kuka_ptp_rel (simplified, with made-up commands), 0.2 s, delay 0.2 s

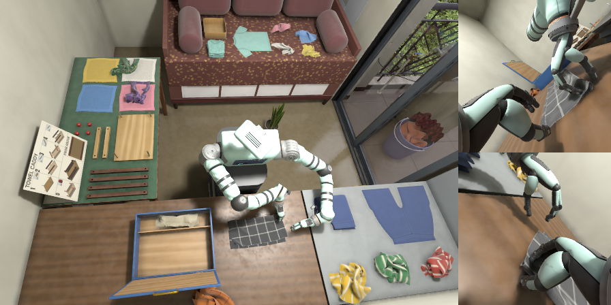R joints 104 -2 -93 88 81 -102 146, 397 190 15, 1 0 -100, 100 10 1, 28, tips 13 19 105, 18 59 105, 3 60 105. L joints 23 62 -13 94 150 -69 -60, 489 263 54, 15 -54 -83, -23 79 -56, 36, tips 13 -15 105, 18 -64 105, 3 -64 106. Torso joints 162. Base. Camera 720 -303 1580, -44 13 -89, 10 99 9

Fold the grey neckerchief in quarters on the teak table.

R: PTP_REL {A1 -0.31, A2 -0.22, A3 -0.23, A4 -0.35, A5 -0.36, A6 0.24, A7 -0.12}
R: GRIP(28.3)
L: PTP_REL {A1 0.07, A2 -0.03, A3 -0.03, A4 -0.12, A5 0.04, A6 -0.08, A7 0.00}
L: GRIP(36.7)
